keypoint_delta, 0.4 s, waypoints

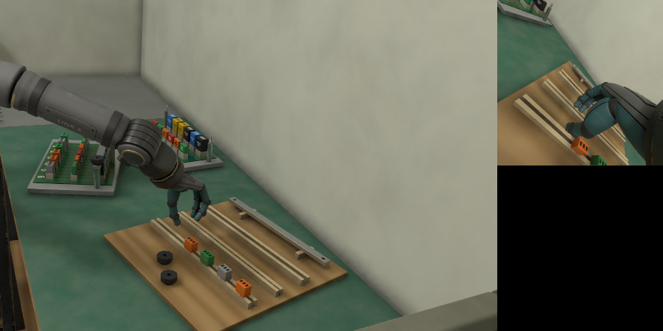R -66 525 938, 4 100 3, 77 -5 64, 29, tips 12 18 104, 20 60 105, 5 60 105. Base. Camera 590, 4 39 92, 99 -11 0

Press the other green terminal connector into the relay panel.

R500500501496500496503499502t500500500i501500500m500500500 B500445501
